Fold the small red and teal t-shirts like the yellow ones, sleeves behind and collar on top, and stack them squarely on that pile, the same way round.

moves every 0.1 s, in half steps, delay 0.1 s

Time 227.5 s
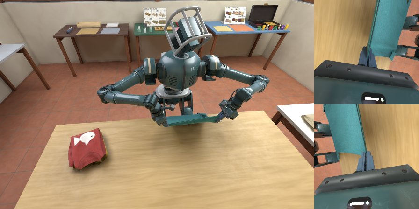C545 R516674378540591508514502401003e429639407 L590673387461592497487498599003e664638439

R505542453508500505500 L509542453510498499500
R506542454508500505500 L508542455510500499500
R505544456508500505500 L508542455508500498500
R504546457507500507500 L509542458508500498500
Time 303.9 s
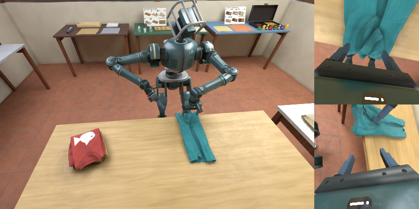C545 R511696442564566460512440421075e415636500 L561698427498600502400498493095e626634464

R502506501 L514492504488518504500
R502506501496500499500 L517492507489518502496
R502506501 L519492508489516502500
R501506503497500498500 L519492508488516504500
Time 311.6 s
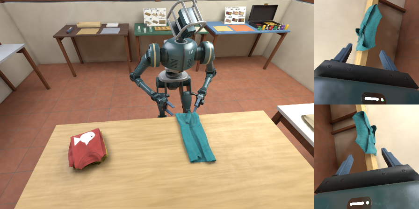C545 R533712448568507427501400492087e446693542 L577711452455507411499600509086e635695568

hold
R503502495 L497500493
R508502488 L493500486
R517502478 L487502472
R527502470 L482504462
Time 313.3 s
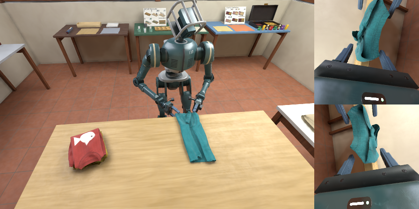C545 R543714437568507427501400492076e455700532 L570712438455507411499600509077e628702555

hold
R499498502500500500490 L500498500500500500489e496500502
R499498502 L499496502e495500504
R499496502500500500490 L501496503500500500490e497500505
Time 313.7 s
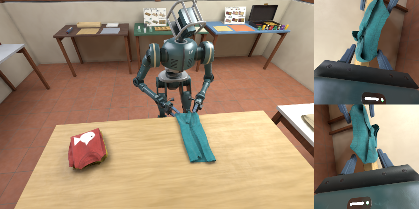C545 R543713437568507427501400492058e455700532 L570712438455507411499600509058e627702555

L502496501e498502503
R500496500500500500489 L500496500500500500490e496502502
R499494502 L499494502e495500504
R499496502500500500490 L501494503500500500490e497500505
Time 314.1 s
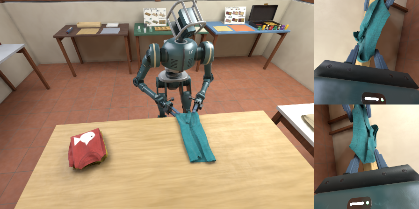C545 R542712437568507427501400492038e455700532 L570711439455507411499600509038e626702556

R499498502e503500507 L501496503e498500503
R499496502500500500490e503500507 L502496501500500500490e498500503
R499496502e502500504 L502496501e498500503
R499496502500500500490 L501498503500500500490e499500502
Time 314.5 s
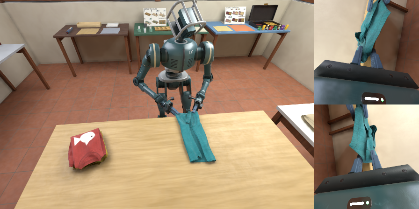C545 R542711438568507427501400492019e455700533 L571709439455507411499600509020e626702557

L499496502e499500502
R500496500500500500497 L499496502500500500497e499498502
Le500498500
R500500500500500500504 L500500500500502500503e500500500
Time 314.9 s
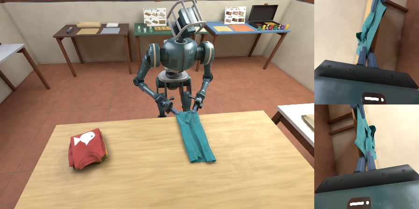C545 R542711438568507427501400492006e455700533 L571709439455507411499600509007e626702557

Le500502500
R500500500500500500495 L500500500500500500495
R500498500500500500495
hold
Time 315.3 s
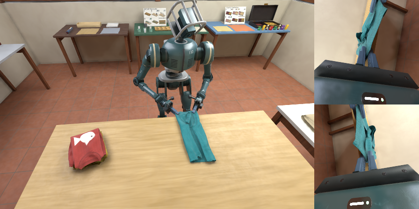C545 R542711438568507427501400492004e455700533 L571709439454507411499600509005e625702558

hold
L502500501
hold
R500500500500500500490
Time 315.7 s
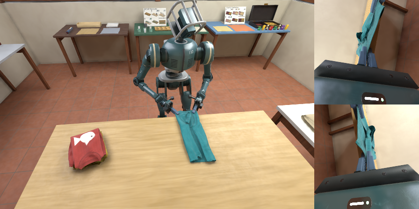C545 R542710438568507427501400492004e455700534 L571709440455507411499600509004e625702558

hold
hold
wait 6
R500486500511500502500 L498486499509500501500
R500470500519500503500 L498472499519500503500
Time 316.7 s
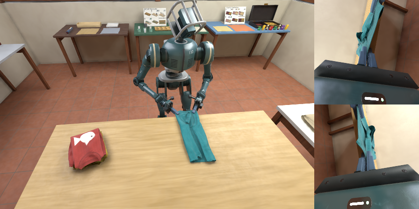C545 R542709438568510428502401489004e457700535 L571708439454509411499599511004e623703558

R500464500522500503500e549514527 L499464502524500504500
R500466500524500504500 L500464500522500503500
R499464497525500502500 L501464498522500503500
R499464497525500502500 L499464497524500504500
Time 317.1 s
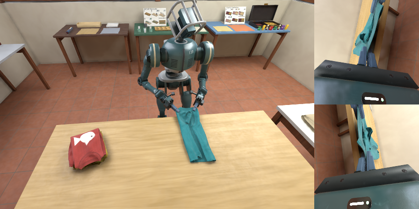C545 R542702438568522430504404474004e465703539 L571701439454522414497596526004e613705559

R500464500524500504500 L499464497526500505500
R500462500526500505500 L500462500526500505500
R501460498527500503500 L501460498525500502500
R501458496527500503500 L501458496527500503500
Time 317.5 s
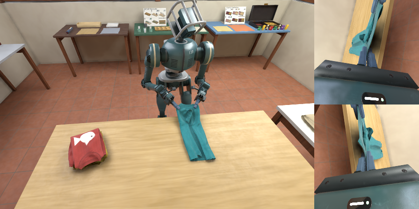C545 R542694437567536436506410456004e473706534 L571693439453536419493590544004e605707552

R502454494528500504500e538510420 L500454493528500504500
R502452494528500504500e540504407 L502452494528502504500
R503452492528500504500e535496399 L503452492528502501500
R502452489528500504500 L501452491529500503500e510482390
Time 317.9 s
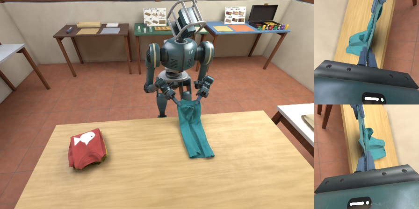C545 R542682435566552446508423437004e483708511 L571681437452552429491577563004e602708527

R502456489528498504500e519476391 L500456488528500504500e526474391
R503460488528498504500e502466391 L503462488528500504500e531468398
R502466487528500504500e494460400 L503466485527500503500e530462410
R503470485527500506500e491458415 L503472485527502503500e530460422
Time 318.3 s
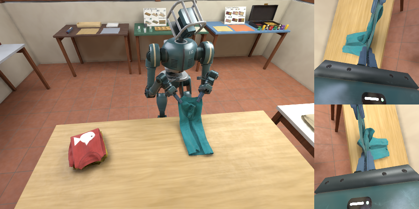C545 R543673433564564458511439422004e484701488 L572672435450564442488562578004e608701505

R504478483526500505500e491458427 L504478483527502503500e528460432
R503482478525500502500e488458437 L505482477525500502500e527460441
R503484473525500502500e488456442 L504484472524500504500e528458447
R505484467524500504500e489454445 L505484467524500504500e527456451
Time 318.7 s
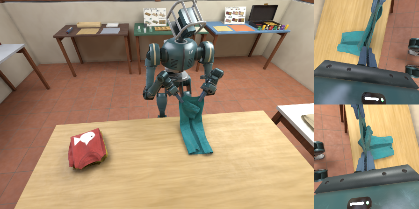C545 R543669428562573472512455411004e482691474 L572668430448573455488545588004e614692491

R507486464524498504500e491452448 L507486464524500504500e526454453
R507488459524500504500e491450451 L507488459524500504500e526452457
R508488455522500503500e492450454 L508490455522500503500e525450459
R507490452522500503500e492448457 L507492452522498503500e525448462
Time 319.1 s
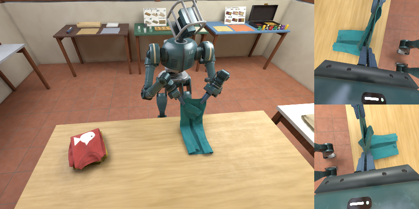C545 R545666419560579486514472405004e480680463 L574665421446579470487528595004e619681481

R507494449522500503500e489444459 L509494451521498504500e526444464
R507496452521500502500e488442463 L507496452519500503500e525444469
R505498470512500500500e493464478 L505498470512500503500e517464482
hold
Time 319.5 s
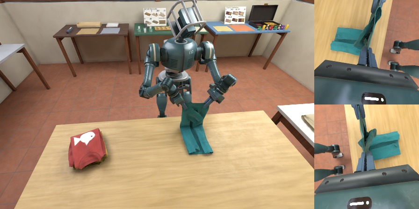C545 R546665409559581497514486402004e478669455 L575664411445581481486514598004e624670474

hold
L500500500
R500500500
L500500500
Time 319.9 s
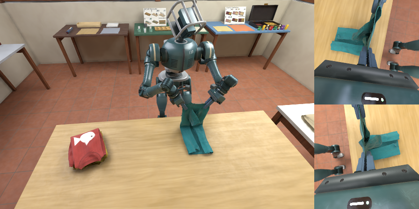C545 R546665409559581497514486402004e478669455 L575664411444581480486514598004e624670475

hold
hold
hold
hold
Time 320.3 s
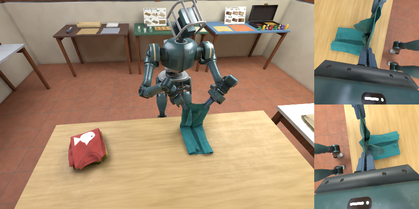C545 R546665409559581497514486402004e478669455 L575664411444581480486514598004e624670475

hold
hold
hold
hold
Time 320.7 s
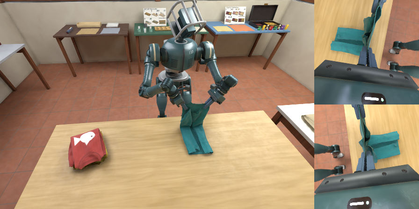C545 R546665409559581497514486402004e478669455 L575664411444581480486514598004e624670475

hold
hold
hold
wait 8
R503500485506500502500e497482491 L503500485504500501500e507482493
